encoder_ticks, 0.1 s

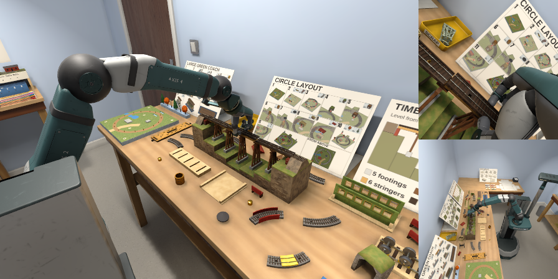R joints 86 26 87 30 -5, 112 -637 137, -5 -1 -100, 13 -99 0, 11, tips 18 29 106, 18 64 108, 7 44 63. Torso joints 537. Base. Camera -461 -151 562, 74 -44 -51, -54 -84 -7
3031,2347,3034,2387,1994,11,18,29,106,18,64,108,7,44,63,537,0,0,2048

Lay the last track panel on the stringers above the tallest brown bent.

3031,2348,3036,2383,1994,0,18,31,104,19,57,105,7,44,63,537,0,0,2048
